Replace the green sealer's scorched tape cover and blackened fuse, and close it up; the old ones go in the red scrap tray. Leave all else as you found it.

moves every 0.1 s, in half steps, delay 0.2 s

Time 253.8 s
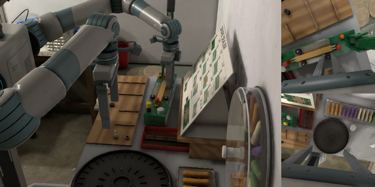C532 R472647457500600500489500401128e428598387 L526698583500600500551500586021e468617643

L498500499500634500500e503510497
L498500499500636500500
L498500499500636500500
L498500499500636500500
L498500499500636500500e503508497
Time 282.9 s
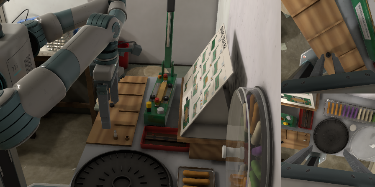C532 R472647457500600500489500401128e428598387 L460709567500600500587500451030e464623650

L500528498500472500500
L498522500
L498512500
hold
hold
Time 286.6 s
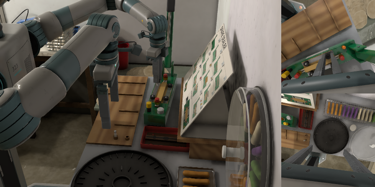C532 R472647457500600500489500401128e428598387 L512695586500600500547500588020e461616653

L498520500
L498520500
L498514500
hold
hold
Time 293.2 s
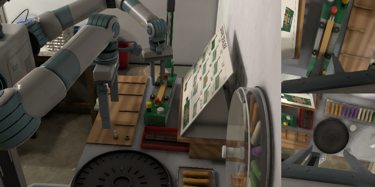C532 R472647457500600500489500401128e428598387 L512698586500600500404500473030e461613652

hold
L498498499500500500484
hold
hold
hold
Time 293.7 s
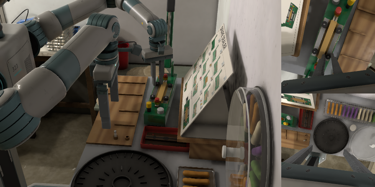C532 R472647457500600500489500401128e428598387 L512698586500600500404500471021e461613651

L498498500500508500500
L498498500500546500490
L498498500500590500500
L498498500500624500500
L498498500500638500500e504512499
L498498500500642500500
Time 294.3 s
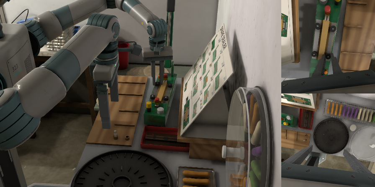C532 R472647457500600500489500401128e428598387 L512698586500600500401500510021e461614652

L498498499500644500500
L498498499500644500500
L498498499500644500500e505512497
L498496500500644500500
L498496500500644500500
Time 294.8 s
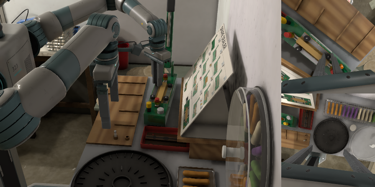C532 R472647457500600500489500401128e428598387 L512698586500600500457500590021e461617653

L498496500500644500500e503506497
L498496499500644500500
L498496499500644500500
L498496499502644500500
L498496499502644500500e505510497
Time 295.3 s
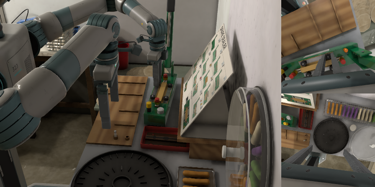C532 R472647457500600500489500401128e428598387 L512698586500600500555500583021e461619653

L498496499502644500500
L498496499502644500500e505504495
L498496499500644500500
L498496499500646500500
L498496499500646500500e503506497
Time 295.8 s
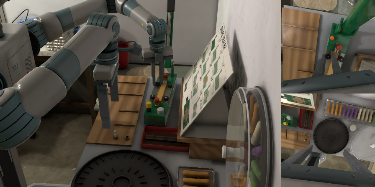C532 R472647457500600500489500401128e428598387 L512698586500600500600500496021e461620653

L498496499500644500500
L498496499500644500500
L498496499500644500500
L498496499500644500500e503506497
L498496499500644500500
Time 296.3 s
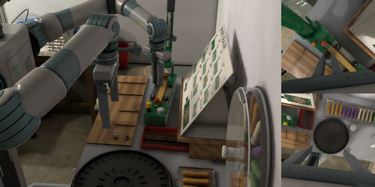C532 R472647457500600500489500401128e428598387 L512699586500600500547500412021e461622654

L498496499500644500500
L498496499500644500500e503506497
L498496499500636500500
L498496499500598500500
L498496499500554500500
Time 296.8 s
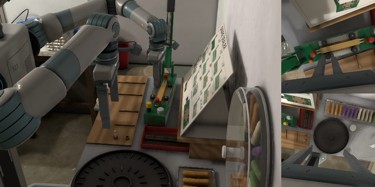C532 R472647457500600500489500401128e428598387 L512699586500600500449500414021e461623654

hold
hold
hold
hold
L498496500502500500510
L498496500502500500508
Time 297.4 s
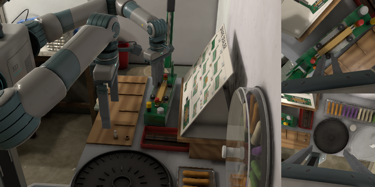C532 R472647457500600500489500401128e428598387 L512699586500600500430500428021e461624654

hold
L498498500500500500500
L498498500500476500500
L498498500500432500500
L498498500500390498500e501494498
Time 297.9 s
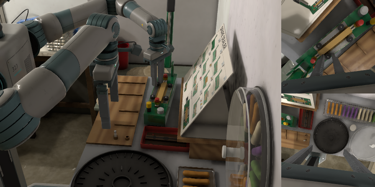C532 R472647457500600500489500401128e428598387 L512698586500600500431500428029e461624654

L498498499500368498500
L498498499500360498500
L498498499498356500500e503494495
L498498500498356500500
L498498500500356500500
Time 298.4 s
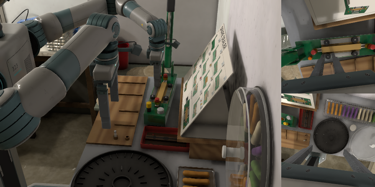C532 R472647457500600500489500401128e428598387 L512698586500600500503500400029e461623654

L498498500500356500500e503492495
L498498499500356500500
L498498499500356498500
L498498500500356498500e503494495
L498498500500356498500
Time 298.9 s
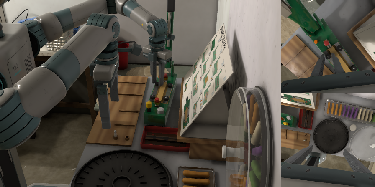C532 R472647457500600500489500401128e428598387 L512698586500600500587500451029e461621653

L498498500500356500500
L498498499500356500500e501488496
L498498500500356500500
L498498500500356498500
L498496500500356498500
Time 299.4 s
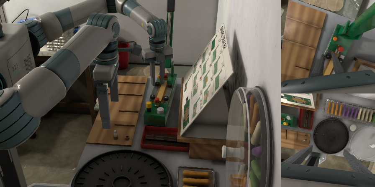C532 R472647457500600500489500401128e428598387 L512698586500600500587500550029e461619653

L498498499500356498500e503492495
L498498500500356500500
L498498499500356500500
L498498500500356500500e504492493
L498498499500356500500
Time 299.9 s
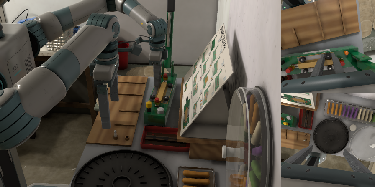C532 R472647457500600500489500401128e428598387 L512698586500600500502500600029e461617653

L498498500500356498500
L498498500500356498500e502488493
L498498500500356498500
L498498500500356500500
L498498499500356500500e504486491
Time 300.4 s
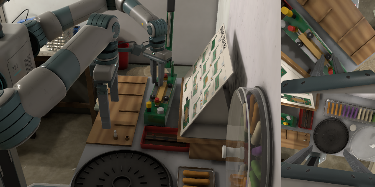C532 R472647457500600500489500401128e428598387 L512698586500600500415500553029e461615652

L498498500500380500500
L498496499500424500500
L496498501
hold
hold
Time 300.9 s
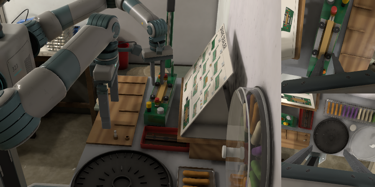C532 R472647457500600500489500401128e428598387 L512698586500600500404500473029e461613652

hold
L498498500500500500484
hold
hold
hold
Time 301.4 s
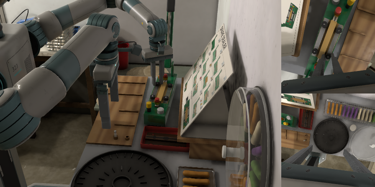C532 R472647457500600500489500401128e428598387 L512698586500600500404500471021e461613652

L498498500500508500500
L498498500500546500492
L498498500500590500500
L498498500500624500500
L498498500500638500500e504512499
L498498500500642500500
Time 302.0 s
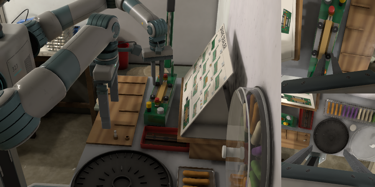C532 R472647457500600500489500401128e428598387 L512698586500600500400500501021e461615652

L498498500500644500500
L498498500500644500500e502508500
L498498500500644500500
L498498500500644500500
L498498500500644500500
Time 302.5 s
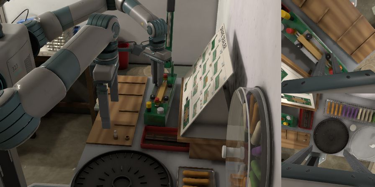C532 R472647457500600500489500401128e428598387 L512698586500600500448500585021e461616653

L498498500500644500500e505512497
L498498500500644500500
L498498500500644500500
L498498500500644500500e503506497
L498498500500644500500
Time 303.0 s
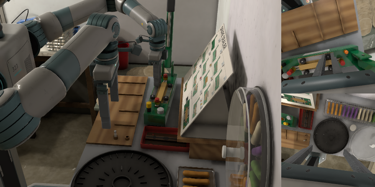C532 R472647457500600500489500401128e428598387 L512698586500600500547500588021e461619653

L498498499500644500500
L498498499500644500500
L498498499500644500500e503506497
L498498499500646500500
L498498500500646500500
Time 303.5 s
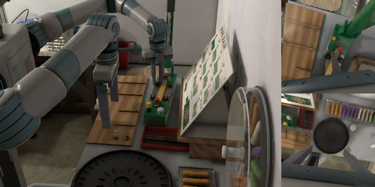C532 R472647457500600500489500401128e428598387 L512698586500600500600500505021e461621653

L498498500500644500500
L498498500500644500500e503504497
L498498500500644500500
L498498499500644500500
L498498499500644500500
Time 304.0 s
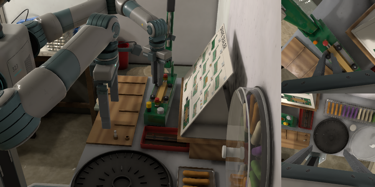C532 R472647457500600500489500401128e428598387 L512698586500600500556500417021e461622654

L498498499500644500500
L498498500502644500500e503506497
L498498500502636500500
L498496500502598500500
L498496500500554500500
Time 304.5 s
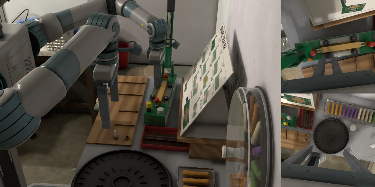C532 R472647457500600500489500401128e428598387 L512698586500600500457500410021e461623654

hold
hold
hold
hold
L498496500500500498510
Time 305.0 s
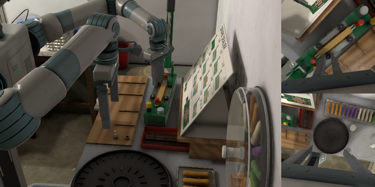C532 R472647457500600500489500401128e428598387 L512698586500600500430500429021e461624654

L498496500500500498509
hold
hold
L498500499500476500500
L498500499500432500500
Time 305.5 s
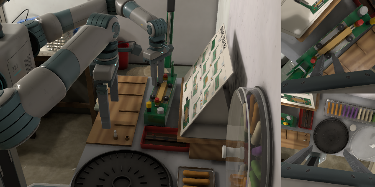C532 R472647457500600500489500401128e428598387 L512698586500600500430500428030e461624654

L498500499500390500500e503494495
L498500500500368500500
L498498500500360500500
L498496500500356500500e503490495
L498496500500356500500
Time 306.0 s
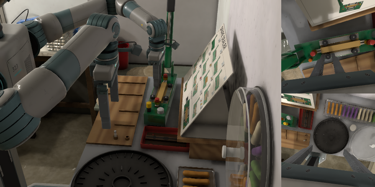C532 R472647457500600500489500401128e428598387 L512699586500600500492500400030e461623654

L498498500500356500500
L498500499500356500500
L498498499498356500500e503494495
L498498499500356498500
L498498500500356498500
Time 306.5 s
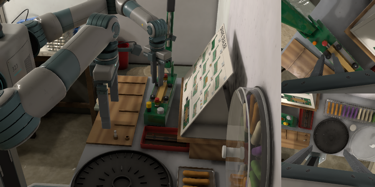C532 R472647457500600500489500401128e428598387 L512699586500600500582500442030e461622653

L498498500500356498500e503494495
L498498500500356500500
L498496500500356500500
L498498499500356500500e503492495
L498498499500356498500
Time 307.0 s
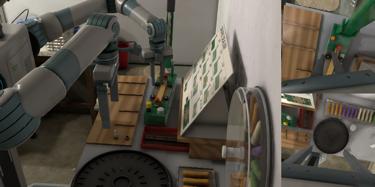C532 R472647457500600500489500401128e428598387 L512698586500600500591500540030e461620653

L498498499500356498500
L498498500500356498500e501490496
L498498500500356500500
L498498500500356500500
L498498499500356500500e504492493
